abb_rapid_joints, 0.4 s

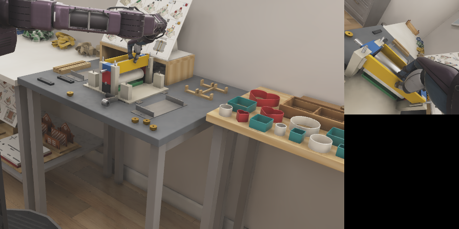R joints 84 66 -93 76 129 -62 -76, 512 -313 954, 8 6 -100, 31 95 8, 0, tips 13 32 104, 21 44 106, 6 45 105, -9 36 47, -18 35 43. Torso joints 673. Base. Camera -897 -998 1415, 86 30 -40, 37 -93 8
MoveAbsJ [83.7,66.2,-92.7,76.1,128.9,-62.3,-75.6], vmax, fine, tool0;
g_MoveTo 0.0;
Set_thumb [13.2,32.5,104.3];
Set_index [21.3,44.4,105.8];
Set_middle [5.7,45.2,105.3];
Set_ring [-8.8,36.3,47.2];
Set_little [-18.4,35.3,43.0];
Set_torso [672.7];
Set_base [0.0,0.0,0.0];

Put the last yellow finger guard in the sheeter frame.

MoveAbsJ [82.9,66.0,-92.6,75.8,129.0,-61.8,-76.2], vmax, fine, tool0;
Set_thumb [13.5,31.3,104.4];
Set_index [20.7,45.5,105.9];
Set_middle [5.6,45.7,105.3];
Set_ring [-9.0,35.8,46.8];
Set_little [-18.0,35.3,42.9];
Set_base [0.0,-0.1,0.0];
